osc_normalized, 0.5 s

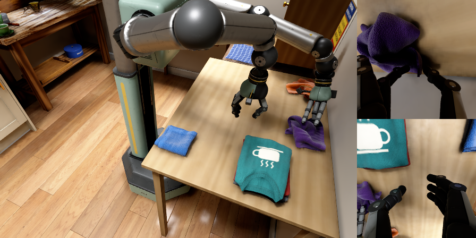R 489 -162 945, -1 0 -100, -100 -2 1, 45, tips 0 -32 145, 23 31 147, 0 31 147, -23 31 147. L 779 37 844, 20 -39 -90, 41 87 -28, 28, tips 0 23 145, 23 -99 132, 0 -22 147, -23 -100 132. Base. Camera 485 -833 1508, -27 66 -70, 92 39 1

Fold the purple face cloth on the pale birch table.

[0.000, 0.000, 0.000, 0.000, 0.000, 0.000, 0.28, 0.000, 0.000, 0.000, 0.000, 0.000, 0.000, 0.000, 0.000, 0.000, 0.000, 0.000, 0.000, 0.000, 0.000, 0.000, 0.000, 0.000, 0.000, 0.84, 0.000, -0.043, 0.000, 0.000, 0.000, 0.000, 0.000, 0.045, 0.000, 0.000, 0.000, 0.000, 0.000, 0.000, 0.000]
